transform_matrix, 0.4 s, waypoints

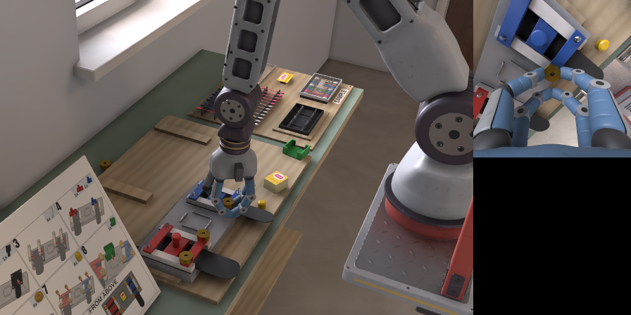R 637 28 66, 1 -1 -100, -80 -60 0, 17, tips 18 -16 145, 18 17 146, -18 5 145, -18 -5 145. Camera 245 1003 899, 30 -77 -56, -91 -40 6
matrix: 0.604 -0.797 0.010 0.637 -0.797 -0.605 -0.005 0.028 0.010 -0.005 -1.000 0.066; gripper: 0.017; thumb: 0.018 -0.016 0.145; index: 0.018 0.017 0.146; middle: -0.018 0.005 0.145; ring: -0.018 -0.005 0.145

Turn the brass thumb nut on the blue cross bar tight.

matrix: 0.436 -0.900 0.006 0.639 -0.900 -0.436 -0.002 0.030 0.005 -0.004 -1.000 0.065; gripper: 0.002; thumb: 0.019 0.013 0.130; index: 0.018 -0.024 0.121; middle: -0.018 -0.032 0.117; ring: -0.018 0.032 0.117
